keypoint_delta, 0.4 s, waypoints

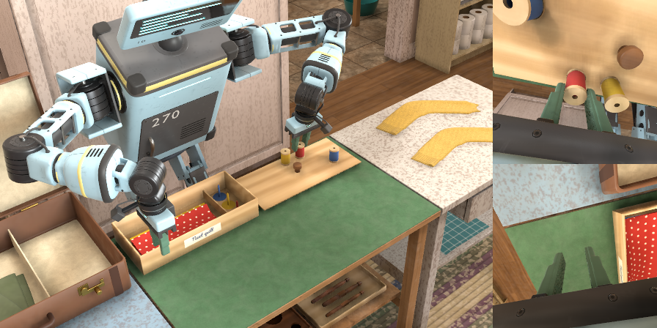R -264 1064 1114, 1 100 0, -58 1 82, 30. L 109 1189 1686, -12 98 18, -83 0 -56, 30. Base. Camera 2047, -3 60 80, 100 5 0

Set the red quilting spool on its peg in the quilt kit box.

L496458493525500516476500483
